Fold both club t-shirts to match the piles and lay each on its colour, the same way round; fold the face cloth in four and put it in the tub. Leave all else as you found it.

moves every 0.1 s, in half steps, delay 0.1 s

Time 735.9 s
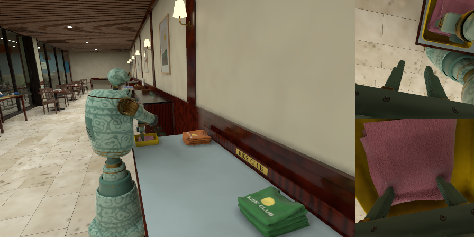C513 R414659712500600500526500403083e448595649 L384605734500600500521500402039e313558752

hold
hold
R500502500
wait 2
R502490499
R502476499
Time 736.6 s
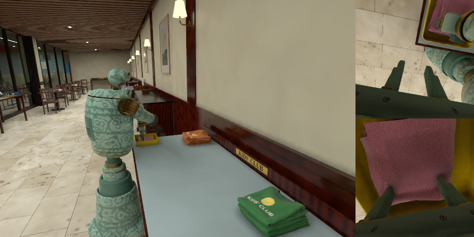C513 R414659712500600500526500403083e448595649 L384605734500600500521500402039e313558752

R500464500
R500456500
R502450499501500502500
R502448496
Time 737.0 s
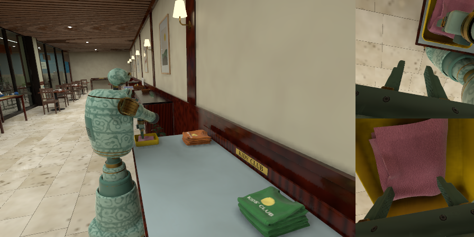C513 R414651712500600500526500403084e450592650 L384605734501600500521500402039e313558752

R507448492503500500500
R510446487
R514448479
R516450475501500502500
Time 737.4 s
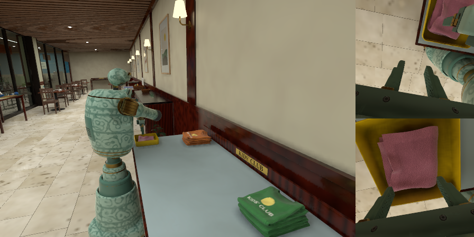C513 R416640710500600502525502403084e456587649 L384605734501600500521500402039e313558752

R518456474
R519462473
R516470475500500500500
R514476479
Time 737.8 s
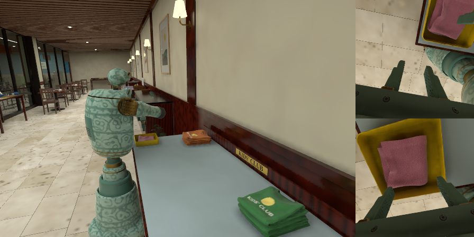C513 R420631705499600503525503403084e464582647 L384605734501600500521500402039e313558752

R507486487
R501494494500500500500
R499500498
R500500500
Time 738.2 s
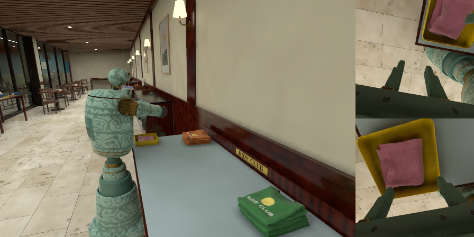C513 R421629703499600503525504403084e468579645 L384605734500600500521500402039e313558752

R503500498 L499498498500500500505
R512494483
R523490467500500500504e529500475 L500496500500500500507
R533488454e540498464 L502494499
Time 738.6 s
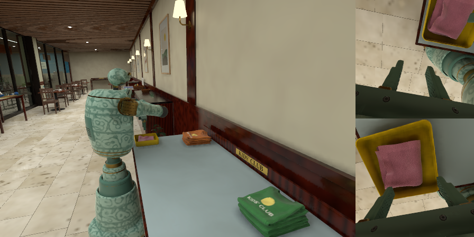C513 R423628700499600503526504403085e469579644 L383604734501600500521500402050e313558752

R541486445e548492458 L502494499501500502508
R546482439e552486450 L499494498
R551480432497500500505e553484441 L500492500500500500509
R557478426e554482433 L499490498
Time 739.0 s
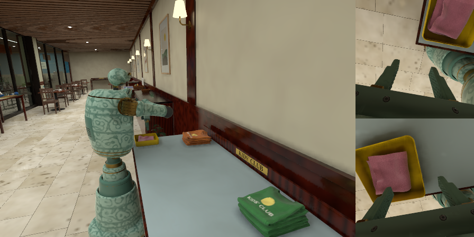C513 R432625689499600504525504403093e479578635 L384603734500600500521500402067e314557752

R560478421497500500503e555480424 L499490498500500500510
R562478417e552478417 L500490500
R564478416496500498503e546478412 L500490500500498500509
R563476418e538480408 L499492498
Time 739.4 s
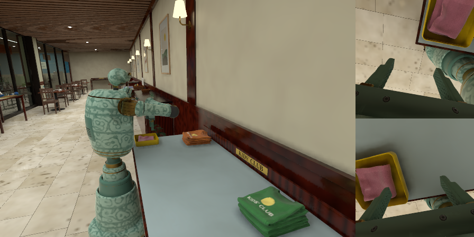C513 R444620672499600503526503403099e491574618 L384601734500600500521500402086e314557752

R560476421497500500503e532482404 L499492498500500500508
R557478423e525482405 L500492500
R555480427497500500500e518482408 L502492499501500502506
R550482434e509484417 L500492500
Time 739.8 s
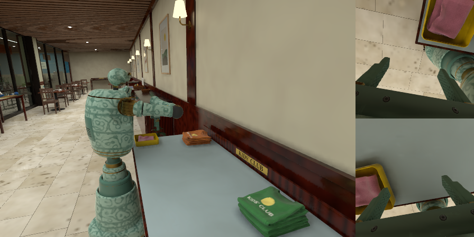C513 R457616656500600502526502403102e498571598 L384600734500600500522500402100e314557752

R545484440497500500503e504488424 L499494498500500500504
R538486451e501490436 L499494498
R529488460
R517494477 L500498500
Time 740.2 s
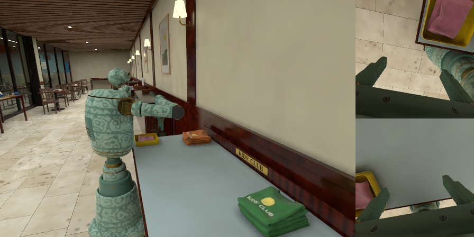C513 R466613644500600501526501403105e499568581 L384598734500600500522500402104e314557753

hold
R500498500
hold
hold
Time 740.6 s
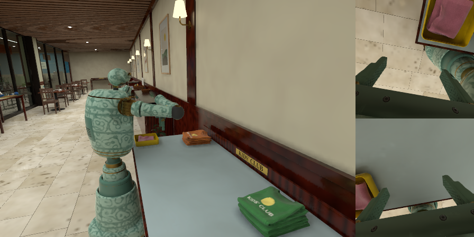C513 R467612642500600501526501403105e499567577 L384598734500600500522500402104e315557753

hold
hold
hold
hold
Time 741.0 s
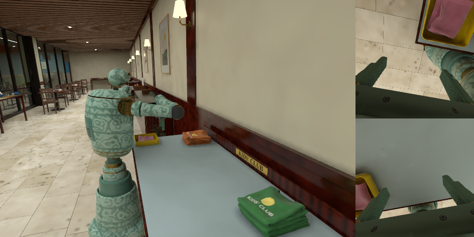C513 R467612642500600500526500403105e499567578 L384598734500600500522500402104e315557753

hold
hold
hold
hold
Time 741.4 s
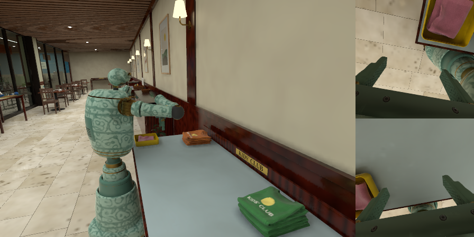C513 R467612642500600500526500403105e499567578 L384598734500600500522500402104e315557753

done
